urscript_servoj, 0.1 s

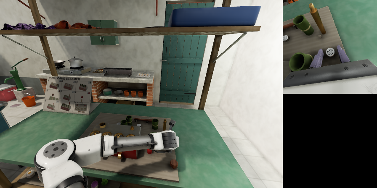R joints -71 97 95 128 -49 -65 104, 774 73 29, 70 9 -71, 13 -99 0, 45. Torso joints 535. Base. Head 20 24. Camera 257 32 541, 86 31 -41, 34 -94 0
servoj([-1.2468, 1.6927, 1.6535, 2.2283, -0.8503, -1.1424, 1.8161])
rq_move(150)
set_torso([0.535])
set_base([0.000, 0.000, 0.0000])
set_head([0.3510, 0.4213])

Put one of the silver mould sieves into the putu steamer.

servoj([-1.2479, 1.6930, 1.6530, 2.2294, -0.8507, -1.1424, 1.8160])
rq_move(196)
set_base([0.000, 0.000, 0.0001])
